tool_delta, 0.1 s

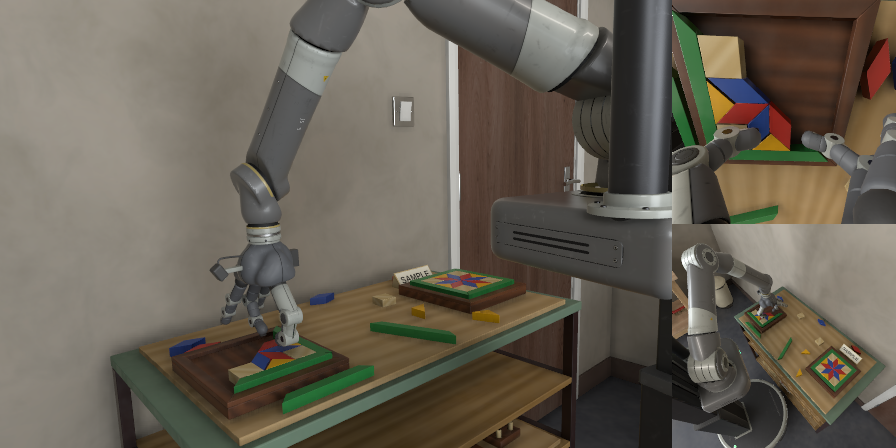R -131 322 851, 0 100 0, -60 0 80, 49, tips 0 -40 158, 30 124 157, 0 32 161, -30 124 157. Base. Camera 1182, -1 14 99, 100 5 0

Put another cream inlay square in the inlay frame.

R485518491500500520496t500505500i500499500m500500500r500500500 B500500500
